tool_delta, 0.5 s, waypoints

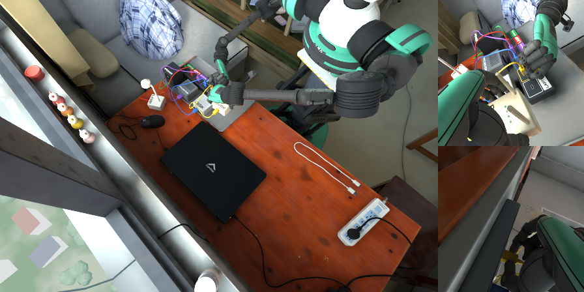R -61 831 655, -65 33 -68, 72 -2 -70, 3, tips 17 34 107, 18 59 108, 7 45 62, -10 44 56, -22 42 51. L -2 769 547, 12 99 12, 72 0 -69, 63, tips 15 -8 124, 21 -86 125, 4 -86 125, -12 -85 122, -27 -85 109. Base. Camera 878, -3 91 41, 100 3 0

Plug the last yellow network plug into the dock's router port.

R508499504500500500497t506529477i507471475m500500499r500499500l501500500 L499499500500500500486t504440477i500535493m501518496r501509500l502503500 B500501500
